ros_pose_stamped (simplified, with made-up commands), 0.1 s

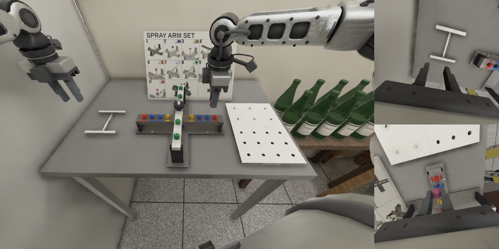R 451 -245 123, 0 0 -100, -93 36 0, 21. L 600 194 148, -1 0 -100, -35 -93 0, 36. Base. Head -20 46. Camera 115 -27 418, 65 -24 -72, -34 -94 0
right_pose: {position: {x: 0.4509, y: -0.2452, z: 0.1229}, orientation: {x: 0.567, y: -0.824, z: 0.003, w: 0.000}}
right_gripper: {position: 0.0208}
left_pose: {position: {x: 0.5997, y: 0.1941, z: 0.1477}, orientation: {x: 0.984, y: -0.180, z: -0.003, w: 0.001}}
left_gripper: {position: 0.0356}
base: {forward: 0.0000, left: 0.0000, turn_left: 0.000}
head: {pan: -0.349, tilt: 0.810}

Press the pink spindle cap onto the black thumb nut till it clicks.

right_pose: {position: {x: 0.4688, y: -0.1932, z: 0.1479}, orientation: {x: 0.567, y: -0.824, z: 0.002, w: -0.002}}
right_gripper: {position: 0.0003}
left_pose: {position: {x: 0.5996, y: 0.1942, z: 0.1477}, orientation: {x: 0.984, y: -0.180, z: -0.003, w: 0.001}}
